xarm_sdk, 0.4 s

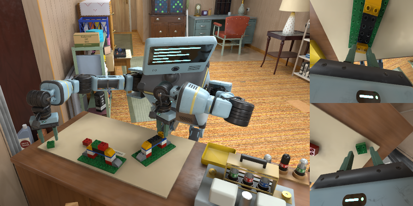R 680 -396 53, 0 0 -100, 70 -71 0, 48. L 450 75 90, 0 0 -100, -34 -94 0, 30. Base. Camera 1234 415 682, -80 -39 -46, -44 90 0
right.set_servo_cartesian([680.3, -395.8, 52.9, -179.8, -0.2, 44.5])
right.set_gripper_position(374)
left.set_servo_cartesian([450.5, 75.4, 89.8, -180.0, -0.1, -19.8])
left.set_gripper_position(235)
base.move(0.0, 0.0, 0.0)

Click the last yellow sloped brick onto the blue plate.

right.set_servo_cartesian([680.5, -394.4, 52.8, -179.8, -0.2, 44.5])
left.set_servo_cartesian([453.3, 75.0, 88.8, -180.0, -0.1, -19.8])
left.set_gripper_position(1)
base.move(0.0, -0.1, 0.0)
